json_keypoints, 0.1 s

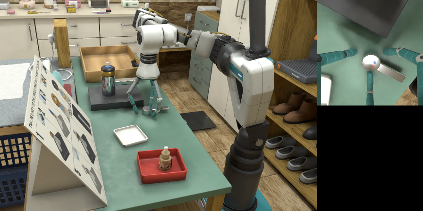R 435 -65 15, 0 0 -100, -100 -4 0, 63, tips 0 -38 200, 33 19 199, -33 19 200. Base. Camera 597 908 585, -18 -86 -48, -98 18 5
{"arm": {"points": [434.4, -65.8, 134.6, 476.1, -63.7, 14.6, 393.1, -67.3, 14.5], "thumb": [0.0, -38.1, 199.7], "index": [32.7, 19.0, 199.2], "middle": [-33.0, 18.7, 199.6]}, "base": [0.0, 0.0, 0.000]}

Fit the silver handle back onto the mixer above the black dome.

{"arm": {"points": [434.4, -65.8, 134.6, 471.9, -63.9, 14.7, 397.2, -67.1, 14.6], "thumb": [0.0, -32.0, 199.7], "index": [28.2, 16.5, 199.2], "middle": [-27.5, 16.2, 199.6]}, "base": [-0.1, 0.0, 0.000]}
